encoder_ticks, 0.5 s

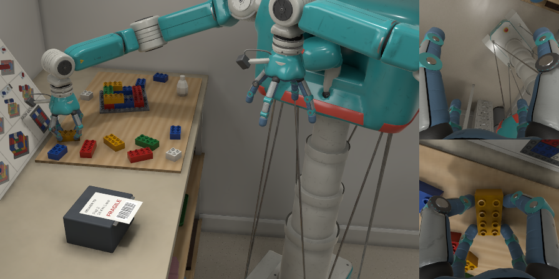R joints 21 64 -13 64 -114 87 -13, 407 -635 830, -1 1 -100, -100 -3 1, 48, tips 0 -31 123, 31 0 123, 0 30 123, -31 0 123. L joints 98 26 -66 100 -80 96 5, 355 -7 1089, 0 0 -100, 0 -100 0, 126, tips 0 73 123, 73 0 123, 0 -73 123, -73 0 123. Torso joints 475. Base. Camera 1184 359 1541, -72 -47 -51, -56 83 4
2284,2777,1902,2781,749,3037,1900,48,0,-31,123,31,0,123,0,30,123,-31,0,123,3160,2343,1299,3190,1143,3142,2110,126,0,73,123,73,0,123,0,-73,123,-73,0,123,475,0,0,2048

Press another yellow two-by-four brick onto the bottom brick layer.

2183,2827,1981,2908,784,3072,1943,26,0,1,106,-11,0,96,0,-12,95,11,0,96,3161,2343,1299,3191,1143,3142,2112,126,0,73,123,73,0,123,0,-73,123,-73,0,123,475,0,0,2048
